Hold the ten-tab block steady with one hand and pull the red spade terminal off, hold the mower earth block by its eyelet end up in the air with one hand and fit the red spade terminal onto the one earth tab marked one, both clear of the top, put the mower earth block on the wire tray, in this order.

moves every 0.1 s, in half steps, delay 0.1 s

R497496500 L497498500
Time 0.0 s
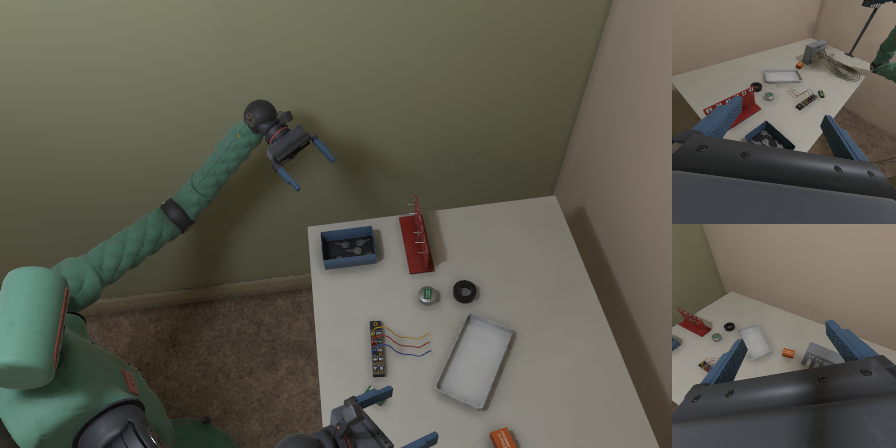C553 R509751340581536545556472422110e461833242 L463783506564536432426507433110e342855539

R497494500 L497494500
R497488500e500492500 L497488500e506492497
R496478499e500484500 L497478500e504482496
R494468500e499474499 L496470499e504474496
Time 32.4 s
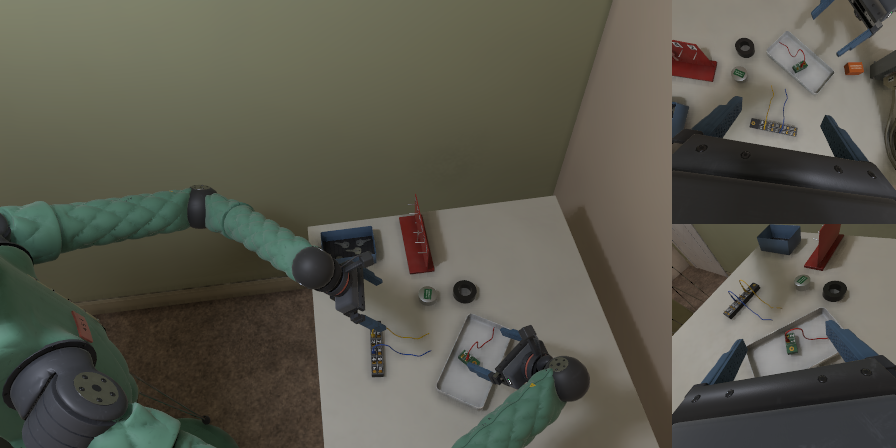C553 R557824401444558560573500568110e479803302 L499801420561579501502500400110e379800501

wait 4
R496496499
hold
hold
hold
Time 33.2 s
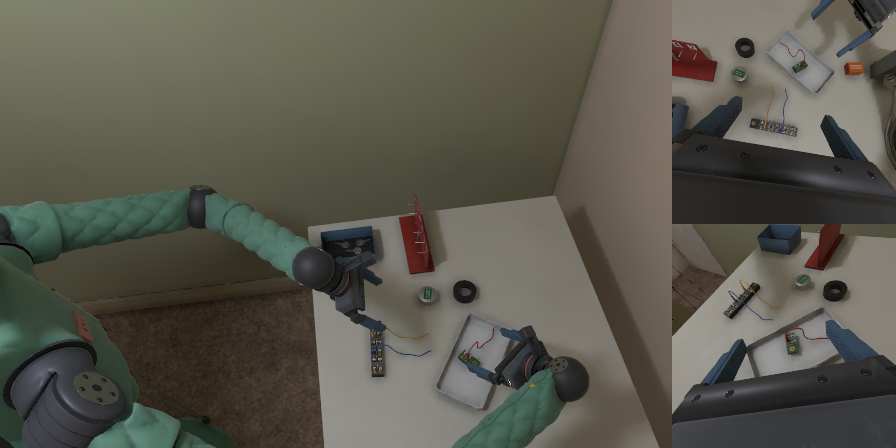C553 R557824401444558560573500568110e479803302 L499801420561579501502500400110e379800501

hold
hold
hold
hold
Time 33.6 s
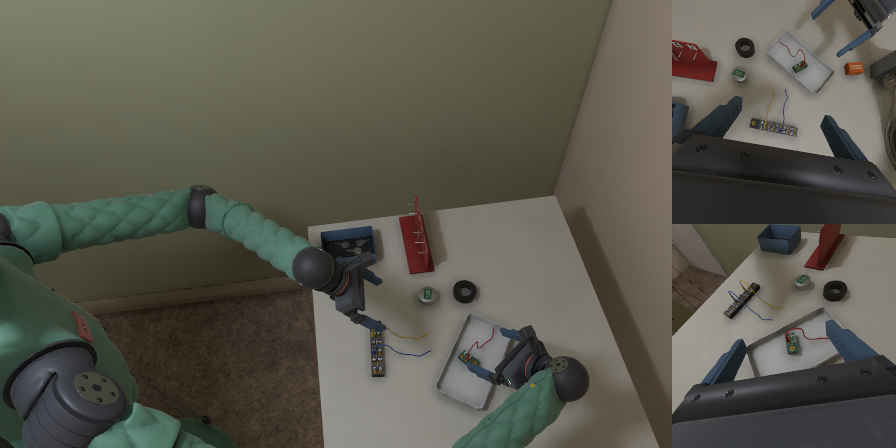C553 R557824401444558560573500568110e479803302 L499801420561579501502500400110e379800501

hold
hold
hold
hold
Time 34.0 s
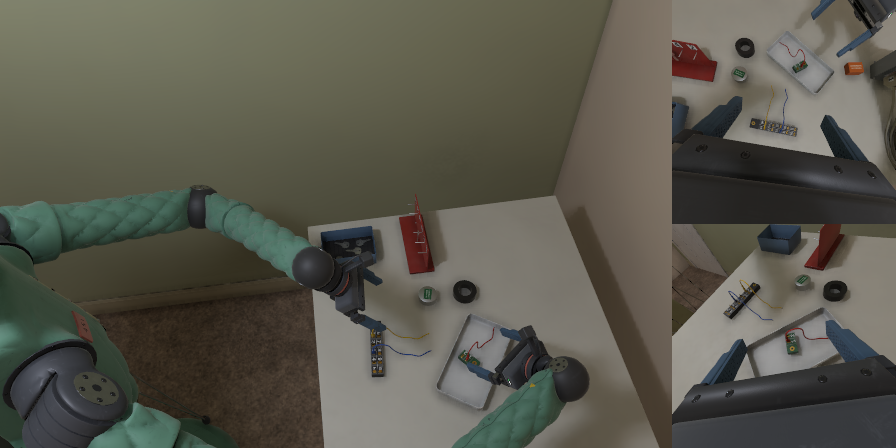C553 R557824401444558560573500568110e479803302 L499801420561579501502500400110e379800501

done
